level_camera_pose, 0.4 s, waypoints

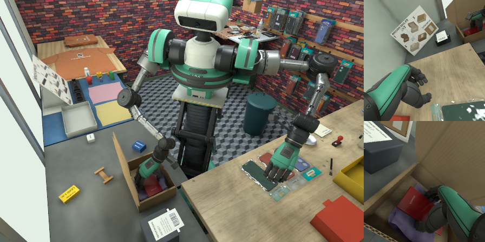R -135 849 575, 0 100 1, -85 0 -53, 63, tips 16 7 124, 21 85 125, 4 85 125, -13 86 122, -28 80 109. L 348 650 498, -3 100 9, 64 -5 77, 28, tips 15 -25 124, 21 -69 125, 4 -68 125, -12 -69 122, -28 -70 109. Base. Camera 869, 1 63 77, 100 -2 0
R466712394500600501415500447063t500500500i500500500m500500500r500500500l500500500 L587662375497600509564495577028t500500500i500500500m500500500r500500500l500500500 B500500500

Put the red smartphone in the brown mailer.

R466712394500600501415500447080t499492500i500510500m500510500r500508500l500514498
